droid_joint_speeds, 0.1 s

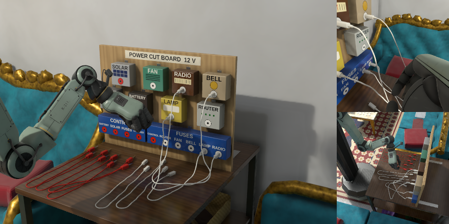R joints 4 13 115 -37 -95 80, 626 -155 203, 47 -3 -88, 1 -100 4, 4, tips 22 40 129, 24 73 131, 8 53 89, -13 48 80. Torso joints 645. Base. Camera -471 -949 694, 81 50 -31, 52 -85 -1

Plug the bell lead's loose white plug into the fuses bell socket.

[-0.12, -0.03, -0.56, -0.06, 0.24, 0.30, 0.96, 0.000, 0.000, 0.000, 0.000, 0.000, 0.000, 0.000, 0.000, 0.000, 0.000, 0.000, 0.000, 0.000, 0.000, 0.000, 0.00]
